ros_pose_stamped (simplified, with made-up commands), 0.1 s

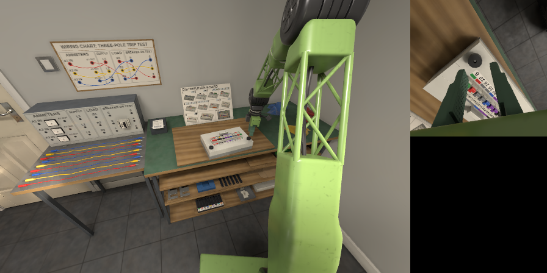R 782 -41 132, 0 -1 -100, -100 3 0, 35. Base. Head 3 38. Camera 26 199 694, 78 4 -62, 6 -100 0
pose: {position: {x: 0.7818, y: -0.0411, z: 0.1322}, orientation: {x: 0.697, y: -0.717, z: 0.003, w: 0.002}}
gripper: {position: 0.0353}
base: {forward: 0.0000, left: 0.0000, turn_left: 0.000}
head: {pan: 0.056, tilt: 0.671}

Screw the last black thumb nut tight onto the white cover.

pose: {position: {x: 0.7612, y: -0.0402, z: 0.1662}, orientation: {x: 0.697, y: -0.717, z: 0.002, w: 0.003}}
base: {forward: 0.0000, left: -0.0001, turn_left: 0.000}
